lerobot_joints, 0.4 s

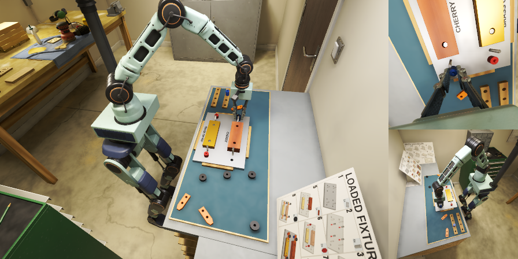R joints -29 41 -9 96 8 44 -74, 517 197 60, 0 0 -100, -100 0 0, 20. Torso joints 401. Base. Camera 549 -608 786, -23 66 -72, 96 25 -8
{"j1.pos": -28.7, "j2.pos": 40.5, "j3.pos": -9.0, "j4.pos": 96.0, "j5.pos": 8.4, "j6.pos": 44.1, "j7.pos": -74.0, "grip.pos": 15, "t1.pos": 401.4, "forward.pos": 0.0, "left.pos": 0.0, "turn_left.pos": 0.0}

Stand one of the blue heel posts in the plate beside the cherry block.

{"j1.pos": -28.7, "j2.pos": 40.6, "j3.pos": -9.0, "j4.pos": 96.1, "j5.pos": 8.4, "j6.pos": 44.0, "j7.pos": -74.0, "grip.pos": 24, "t1.pos": 401.3, "forward.pos": 0.0, "left.pos": 0.2, "turn_left.pos": 0.0}
